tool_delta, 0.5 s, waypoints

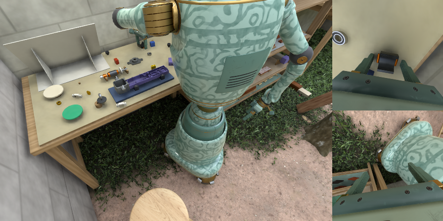R 557 932 723, -46 89 -5, -55 -32 -77, 110. L -181 624 1129, 0 100 0, -70 0 71, 74. Base. Camera 1408, -1 77 64, 100 1 0

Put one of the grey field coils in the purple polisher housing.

R500500500 L502499499500500499501 B500500500
